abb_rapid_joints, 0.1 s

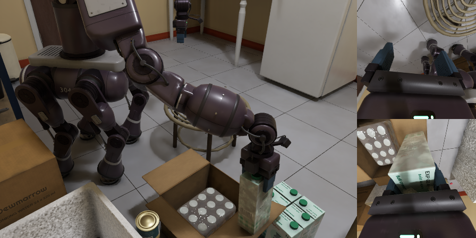R joints 67 46 -5 50 39 -68 -56, 771 -505 421, 8 -6 -100, 77 -64 10, 58. L joints 30 103 -42 135 41 -45 74, 421 395 570, 0 0 -100, 0 -100 0, 94. Torso joints 18. Camera 627 -1106 997, -13 83 -54, 99 15 0
T_ROB_R: MoveAbsJ [66.9,45.6,-4.8,49.6,39.1,-68.3,-55.7], vmax, fine, tool0;
T_ROB_R: g_MoveTo 58.0;
T_ROB_L: MoveAbsJ [29.8,103.0,-42.1,135.4,41.4,-45.2,73.7], vmax, fine, tool0;
T_ROB_L: g_MoveTo 94.0;
Set_torso [17.9];

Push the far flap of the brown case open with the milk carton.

T_ROB_R: MoveAbsJ [69.0,44.4,-5.4,44.0,38.8,-65.2,-57.8], vmax, fine, tool0;
T_ROB_R: g_MoveTo 45.4;
T_ROB_L: MoveAbsJ [29.6,103.0,-42.2,135.4,41.3,-45.1,73.7], vmax, fine, tool0;
